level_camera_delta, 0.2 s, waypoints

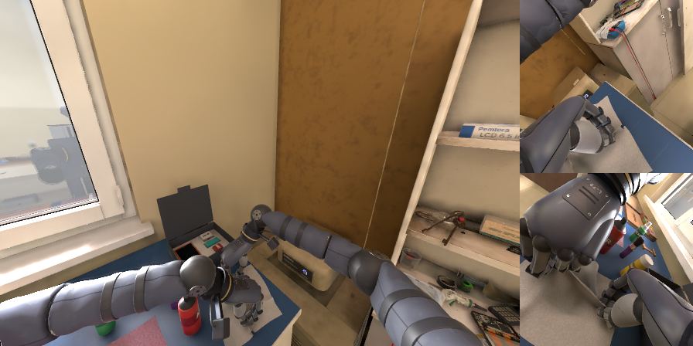R -78 508 422, 1 100 0, -88 1 -47, 0, tips 15 38 125, 21 51 123, 4 49 120, -10 38 59, -21 37 55. L -29 508 302, 0 100 0, -88 -1 -47, 0, tips 15 -39 125, 21 -52 123, 5 -50 121, -10 -38 58, -21 -38 54. Base. Camera 1305, 0 33 95, 100 0 0

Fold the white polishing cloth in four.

R496471489500502500500t497504499i499497498m500499499r500500500l501500500 L500475493501499500500t500503499i500504498m500501499r500500500l500500500 B500500500
